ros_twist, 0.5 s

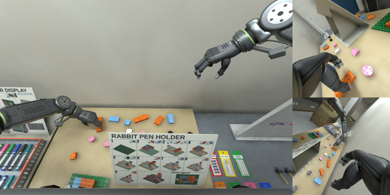R 450 -219 422, 0 1 -100, 7 100 1, 51, tips 13 7 105, 20 71 105, 6 71 105, -8 34 56, -18 33 50. L 418 302 77, -1 1 -100, 8 100 1, 52, tips 12 -7 104, 20 -71 106, 5 -71 106, -8 -33 55, -18 -33 50. Base. Head 0 52. Camera 129 0 702, 62 0 -78, 0 -100 0

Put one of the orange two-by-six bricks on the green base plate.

right_twist: {linear: {x: 0.000, y: 0.000, z: 0.000}, angular: {x: 0.00, y: 0.00, z: 0.00}}
right_gripper: {position: 0.051}
right_thumb: {thumb_x: 0.000, thumb_y: 0.000, thumb_z: 0.000}
right_index: {index_x: 0.000, index_y: 0.000, index_z: 0.000}
right_middle: {middle_x: 0.000, middle_y: 0.000, middle_z: 0.000}
right_ring: {ring_x: 0.000, ring_y: 0.000, ring_z: 0.000}
right_little: {little_x: 0.000, little_y: 0.000, little_z: 0.000}
left_twist: {linear: {x: 0.042, y: -0.009, z: -0.045}, angular: {x: -0.01, y: -0.01, z: 0.27}}
left_gripper: {position: 0.052}
left_thumb: {thumb_x: 0.000, thumb_y: 0.000, thumb_z: 0.000}
left_index: {index_x: 0.000, index_y: 0.000, index_z: 0.000}
left_middle: {middle_x: 0.000, middle_y: 0.000, middle_z: 0.000}
left_ring: {ring_x: 0.000, ring_y: 0.000, ring_z: 0.000}
left_little: {little_x: 0.000, little_y: 0.000, little_z: 0.000}
cmd_vel: {linear: {x: 0.000, y: 0.000}, angular: {z: 0.000}}
head: {pan: 0.00, tilt: 0.00}
